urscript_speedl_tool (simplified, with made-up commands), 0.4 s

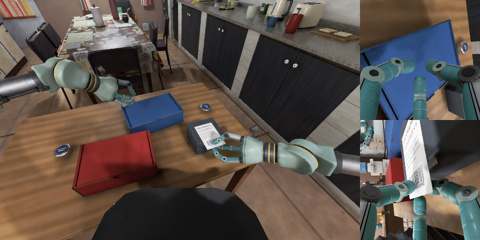R 132 444 306, -83 38 40, 17 87 -47, 14, tips 0 -16 145, 13 7 144, -13 7 144. L -209 374 508, 52 71 48, 52 -71 48, 17, tips 0 17 146, 14 -8 146, -14 -8 147. Base. Head 0 45. Camera 517, 0 71 70, 100 0 0

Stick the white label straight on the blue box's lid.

right: speedl(in_tool([-0.001, -0.007, -0.001, 0.00, 0.00, 0.00]), a=5)
right: rq_move(242)
right: set_thumb([0.000, 0.007, 0.004])
right: set_index([-0.006, -0.003, 0.007])
right: set_middle([0.002, -0.003, 0.005])
left: speedl(in_tool([0.000, 0.000, 0.000, 0.00, 0.00, 0.00]), a=5)
left: rq_move(224)
left: set_thumb([0.000, 0.000, 0.000])
left: set_index([0.000, 0.000, 0.000])
left: set_middle([0.000, 0.000, 0.000])
set_base([0.000, 0.000, 0.000])
set_head([0.00, 0.00])
